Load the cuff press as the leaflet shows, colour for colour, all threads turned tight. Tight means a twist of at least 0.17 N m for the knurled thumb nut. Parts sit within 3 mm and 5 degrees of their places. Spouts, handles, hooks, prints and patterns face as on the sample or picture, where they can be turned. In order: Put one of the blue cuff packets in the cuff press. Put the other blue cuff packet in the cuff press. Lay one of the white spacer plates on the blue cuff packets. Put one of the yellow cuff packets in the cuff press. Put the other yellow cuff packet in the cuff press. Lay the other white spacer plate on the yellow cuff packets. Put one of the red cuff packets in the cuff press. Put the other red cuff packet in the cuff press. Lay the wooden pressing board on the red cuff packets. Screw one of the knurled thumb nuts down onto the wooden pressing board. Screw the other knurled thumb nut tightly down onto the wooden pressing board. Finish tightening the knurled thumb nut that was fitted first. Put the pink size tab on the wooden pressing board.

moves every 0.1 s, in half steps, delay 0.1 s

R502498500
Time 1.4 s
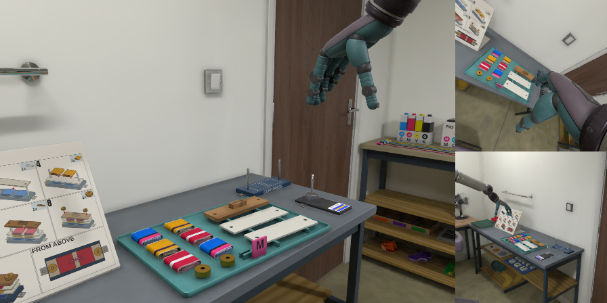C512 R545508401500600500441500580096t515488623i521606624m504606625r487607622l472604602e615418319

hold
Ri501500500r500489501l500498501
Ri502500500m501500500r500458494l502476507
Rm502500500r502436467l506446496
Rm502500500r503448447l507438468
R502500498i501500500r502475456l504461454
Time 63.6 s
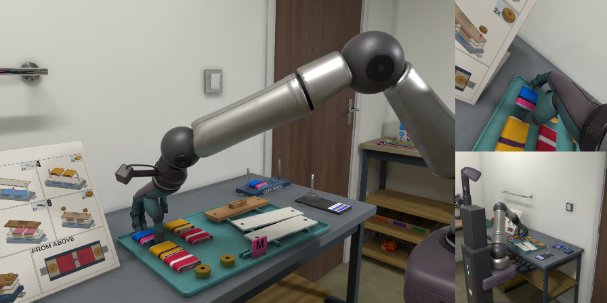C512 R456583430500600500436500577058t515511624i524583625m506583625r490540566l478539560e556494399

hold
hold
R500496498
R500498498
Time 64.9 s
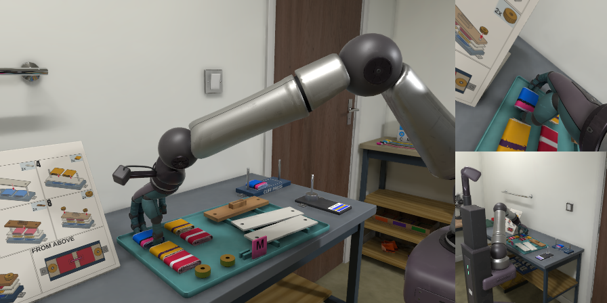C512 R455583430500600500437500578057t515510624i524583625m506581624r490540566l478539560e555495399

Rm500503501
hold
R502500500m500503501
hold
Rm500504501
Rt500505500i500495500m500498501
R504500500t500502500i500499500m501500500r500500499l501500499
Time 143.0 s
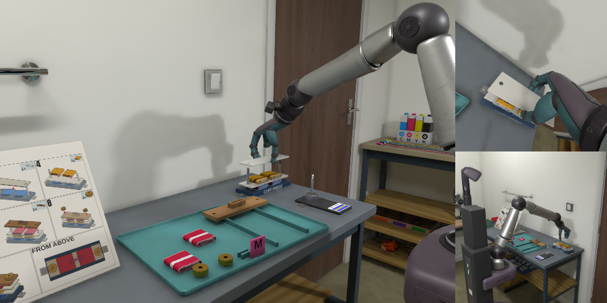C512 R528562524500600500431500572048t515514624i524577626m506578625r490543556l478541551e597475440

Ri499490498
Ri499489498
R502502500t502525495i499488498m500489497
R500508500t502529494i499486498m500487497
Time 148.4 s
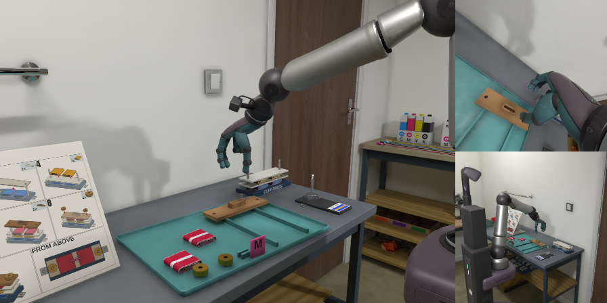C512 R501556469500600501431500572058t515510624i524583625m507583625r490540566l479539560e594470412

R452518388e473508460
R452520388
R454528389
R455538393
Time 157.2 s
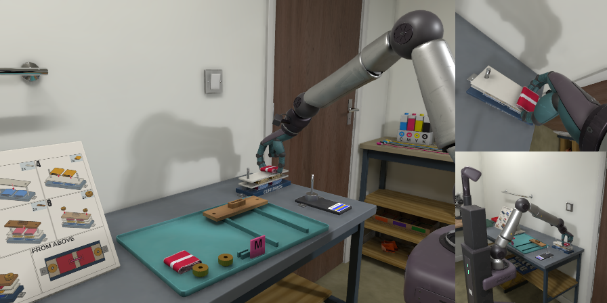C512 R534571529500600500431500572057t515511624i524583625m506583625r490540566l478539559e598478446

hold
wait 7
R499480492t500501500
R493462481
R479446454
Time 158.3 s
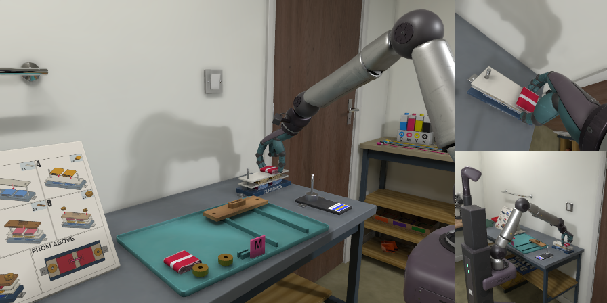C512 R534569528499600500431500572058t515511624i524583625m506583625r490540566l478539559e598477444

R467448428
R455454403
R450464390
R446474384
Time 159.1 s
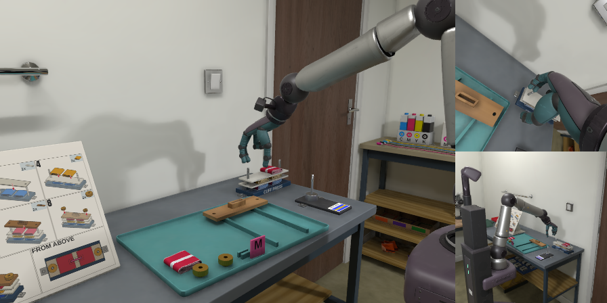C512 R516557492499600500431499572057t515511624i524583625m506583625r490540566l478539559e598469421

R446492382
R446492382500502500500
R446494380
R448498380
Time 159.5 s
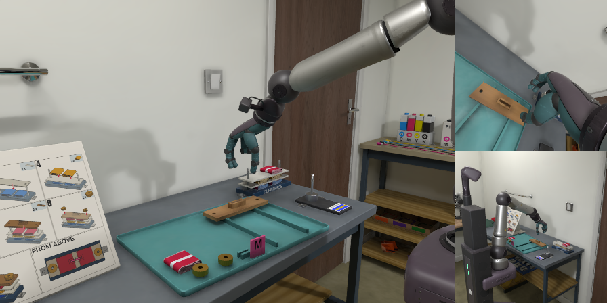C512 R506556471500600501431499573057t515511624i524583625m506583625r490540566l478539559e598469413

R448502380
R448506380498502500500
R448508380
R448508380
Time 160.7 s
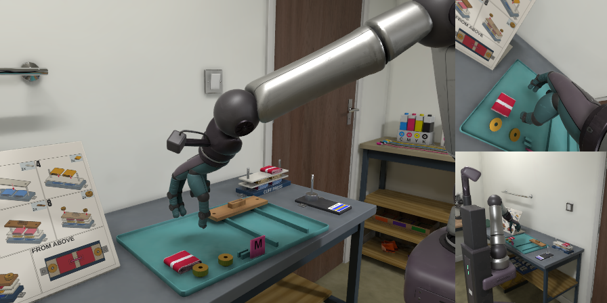C512 R479568410500600500433500574057t515511624i524583625m506583625r490540566l478539559e579477394

R488552465
R497532486
R500514496
hold
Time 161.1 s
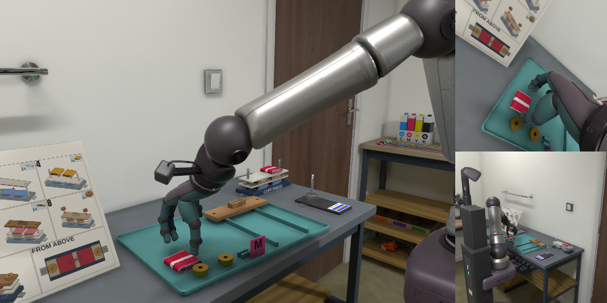C512 R477575405500600500433500574057t515511624i524583625m506583625r490540566l478539559e575480391

hold
hold
hold
R502498500500502500500
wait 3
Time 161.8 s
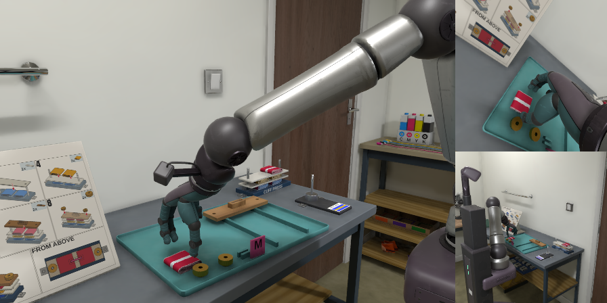C512 R477575405500600500433500575057t515511624i524583625m506583625r490540566l478539559e575480391

R493508491
R485516485
R485526483
R493528491
R498526498
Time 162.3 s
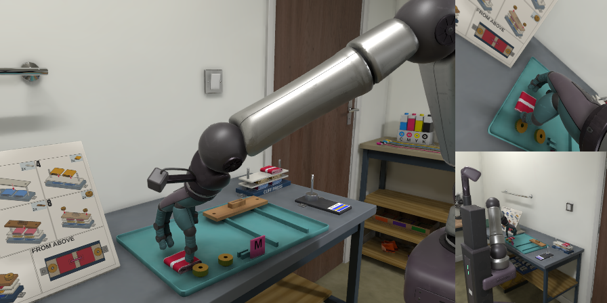C512 R474579403500600500433500575057t515511624i524583625m506583625r490540566l478539559e571483389

R502520502
R508514505
R511506509
R515502511
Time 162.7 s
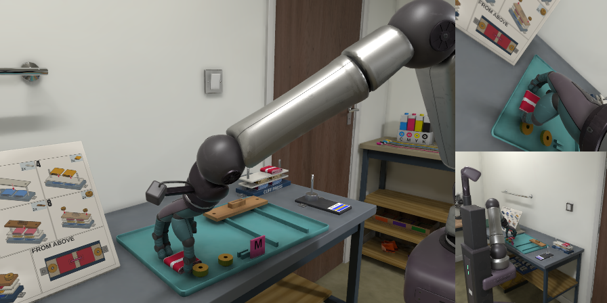C512 R474582403500600500433500575057t515511624i524583625m506583625r490540566l478539559e571483389

R515500511
R511500509
R508500505t500499500
hold
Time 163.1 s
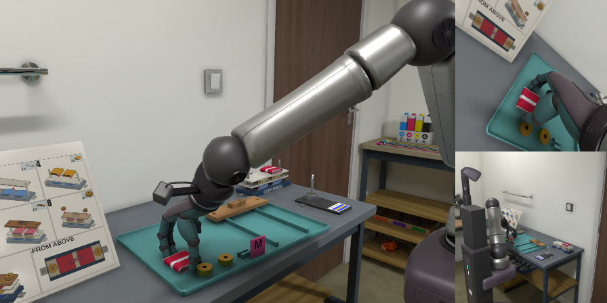C512 R476583405500600500433500575057t515511624i524583625m506583625r490540566l478539559e572483389

hold
Rm500499500
Rt500505500i500495500m500495500
hold
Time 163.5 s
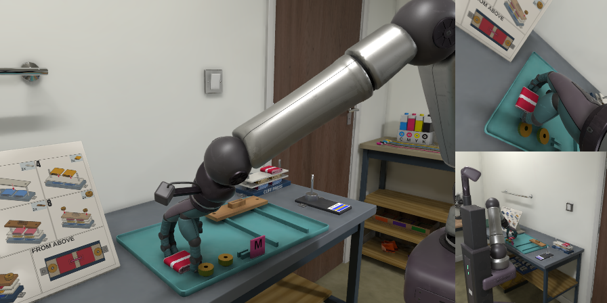C512 R477583405500600500433500575058t515511624i524583625m506583625r490540566l478539559e572482389

Ri500495500m500495500
Rt500504500i500499500m500499500r500500499
Rt500506500i500499500m500499500r500500497l501500498
Rt501507500i500498500m500498500
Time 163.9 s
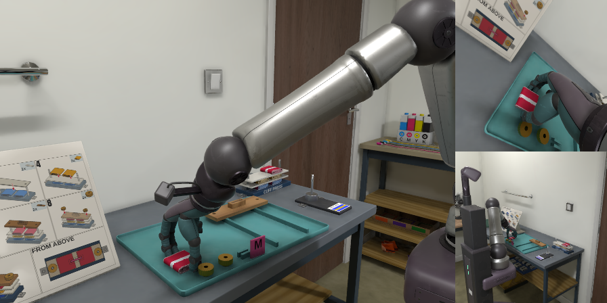C512 R477583405500600500433500575051t515514624i524580625m506580625r490540565l478539559e572482389

Ri500497500m500497500r500500497l501500497
Rt500504500i500496500m500496500r500500497
Rl500500498
Rt500501500r499501498l500501499
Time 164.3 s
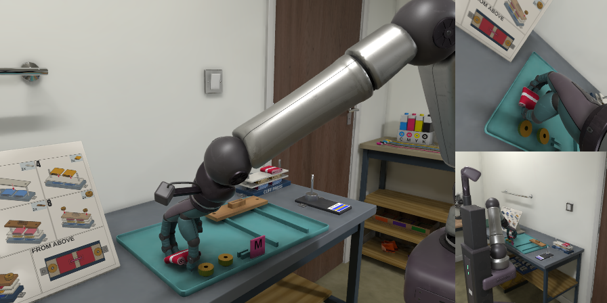C512 R477583405500600500433500575042t515520624i524577626m506577625r490540562l479539556e572482389

Rt500499500
Rt500498500i500501500m500501500r500501501
Rr500500501l500500501
R500496500r500500502l500500502
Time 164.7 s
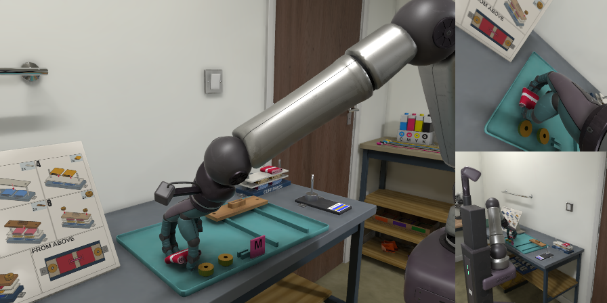C512 R477583405500600500433500575042t515519624i524576626m506576625r490541561l479540555e572482389

R500494500t500499500i500499500r500500502l500499503
R500492500i500499500m500499500r500500502
R502488500r500500502l500499503
R502484500r500500502
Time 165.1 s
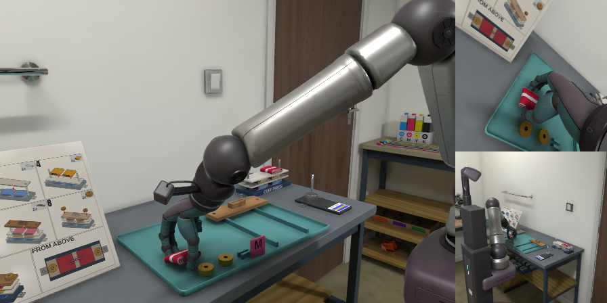C512 R476582405500600500433500575044t515518624i524576626m506577625r490541563l478539558e572482389

R502484500r500500502
R504488500
Rr500499501
hold
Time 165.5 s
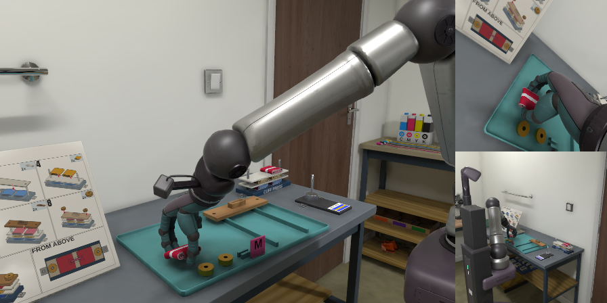C512 R477580405500600500433500575044t515517624i524576626m506576625r490541566l478539560e573481390

hold
R502490500
R504480504
R507466513
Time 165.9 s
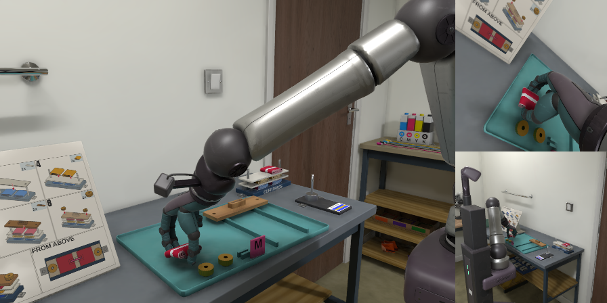C512 R477579405500600500433500575044t515517624i524576626m506576625r490540566l478539560e573481390

R512456525
R521450544
R528450562
R536452581
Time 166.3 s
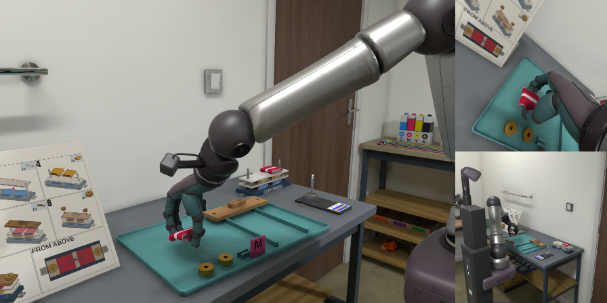C512 R480571412500600500433500575044t515517624i524576626m506576625r490540566l478539560e579477394

R540456591
R543460599
R545464599
R545466601
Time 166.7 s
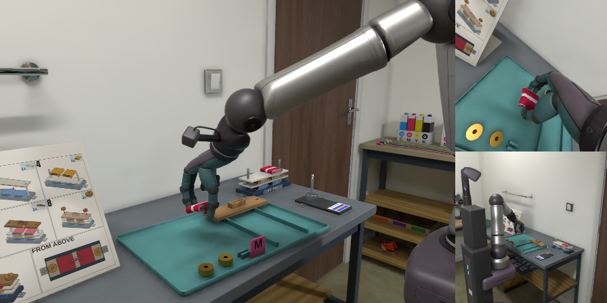C512 R487564429500600500433500575044t515517624i524576626m506576625r490540566l478539560e586473401

R545466601500498500500
R545468601
R545470601500496500500
R545472603
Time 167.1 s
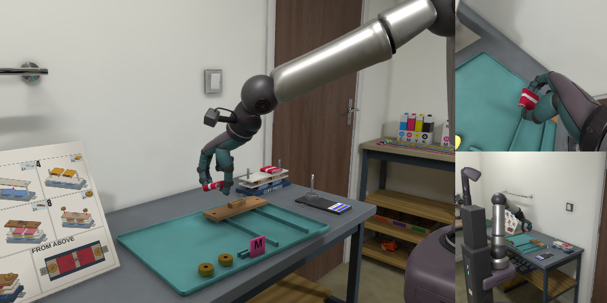C512 R494558447500600500432500574044t515517624i524576626m506576625r490540566l478539560e593470407

R545476603
R545478605500498500500
R543478603
R543478605
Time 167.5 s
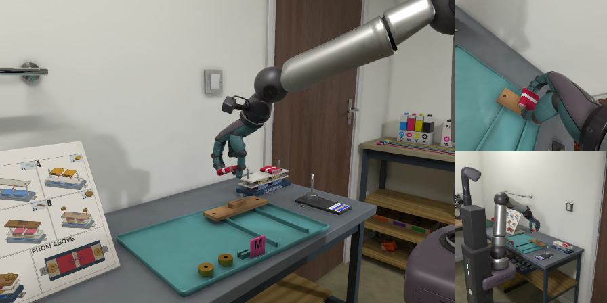C512 R503554468500600499431501573044t515517624i524576626m506576625r490540566l478539560e597469412

R543478605
R543480605
R543480605
R545484605
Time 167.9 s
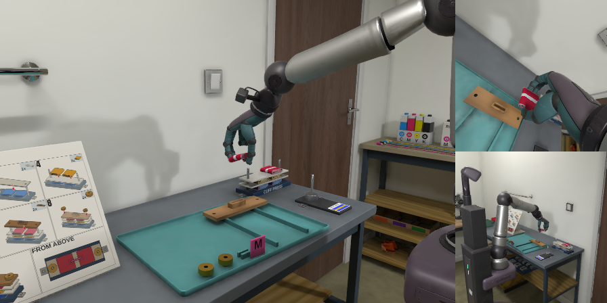C512 R509551485500600499431501573044t515517624i524576626m506576625r490540566l478539560e598469418

R545490605
R545500605502498502500
R543514603
R539534597
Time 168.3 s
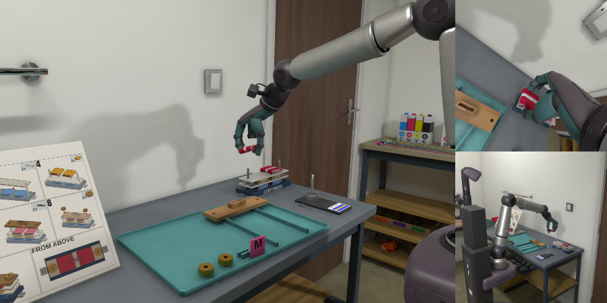C512 R517551504500600500431500572044t515517624i524576626m506576625r490540566l478539560e597471426

R536554585
R528570564
R519574543
R510568523
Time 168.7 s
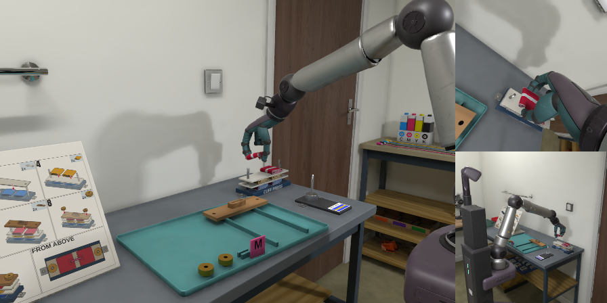C512 R522562516500600500431500572044t515517624i524576626m506576625r490540566l478539560e594475436

R507558513
R506542504
R502528500
R502512500
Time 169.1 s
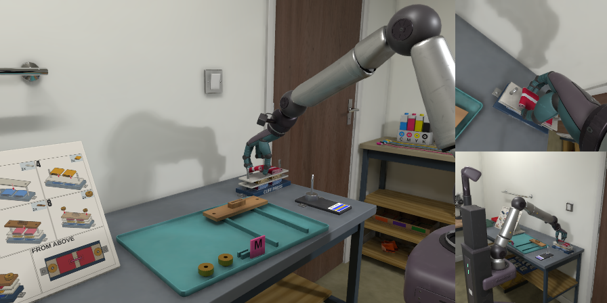C512 R522571518500600500431500572044t515517624i524576626m506576625r490540566l478539560e592477439

hold
hold
hold
Rt500494500i500506500m500506500
Rt500493500i500507500m500507500
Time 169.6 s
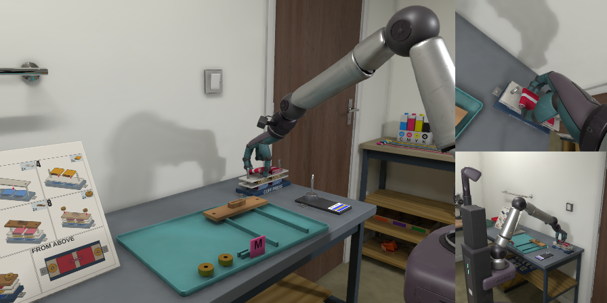C512 R522571518500600500431500572044t515517624i524576626m506576625r490540566l478539560e592477440

hold
Rt500497500i500503500m500503500
hold
hold
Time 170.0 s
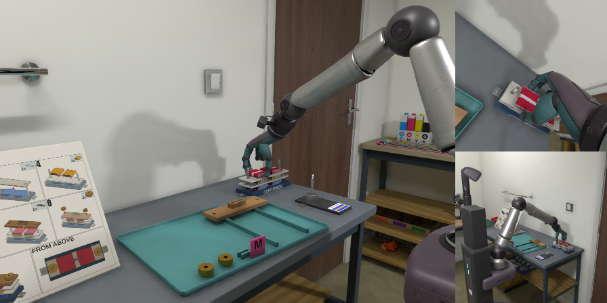C512 R522571518500600500431500572058t515510624i524583626m507583625r490540566l478539560e592477440

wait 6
R500478496t500499500i500501500m500501500
R497458488
R485438463
R472434436
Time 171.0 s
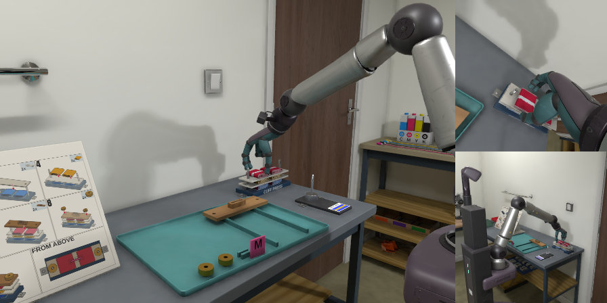C512 R521566516500600500431500572059t515510624i524584626m507584625r490540566l478539560e593475436

R460446407
R454464390500502500500
R452484380
R454498377500504500500
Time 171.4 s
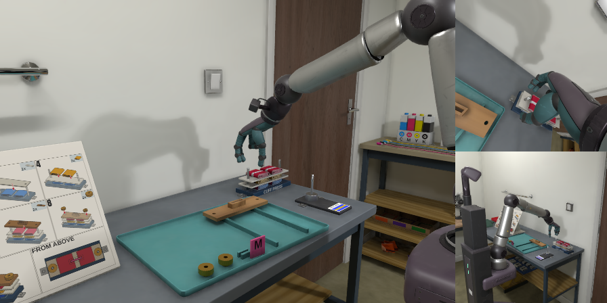C512 R513558498499600500431499573060t515510624i524584626m507584625r490540566l478539560e594471424

R458518377
R464536381500504500500
R471556396
R480566412
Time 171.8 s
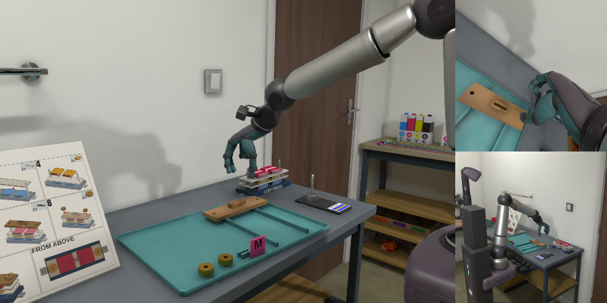C512 R506565475500600501433499574060t515510624i524584626m507584625r490540566l478539560e592470414

R488566441498502500500
R496556466
R501534488
R500514496500500500500
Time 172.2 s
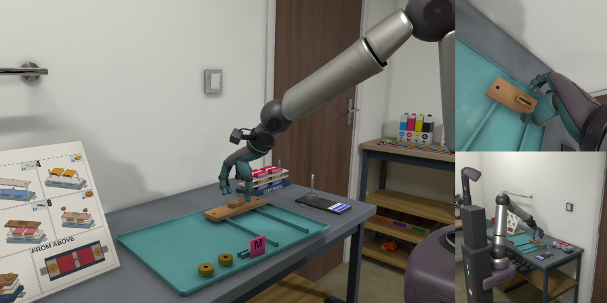C512 R505574469500600500433500575060t515510624i524584626m507584625r490540566l478539560e587472411

hold
hold
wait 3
R502514502
R502530504
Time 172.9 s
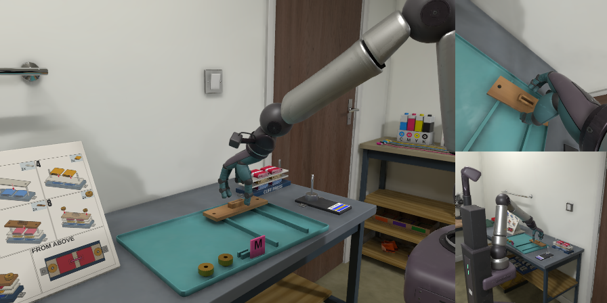C512 R504575469500600500433500575060t515510624i524584626m507584625r490540566l478539560e586472411

R502536504
R504528502
R504516500
R502506498500498500500
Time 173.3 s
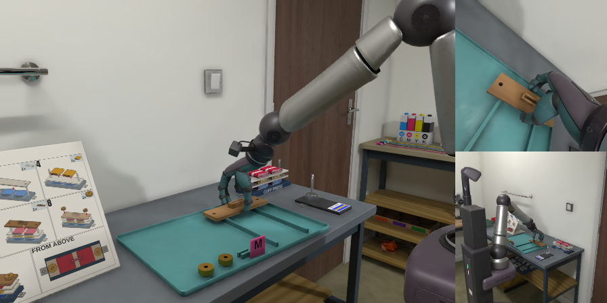C512 R504581469500600500433500575060t515510624i524584626m507584625r490540566l478539560e583474412

hold
hold
hold
Rt500505500i500496500m500495500
hold
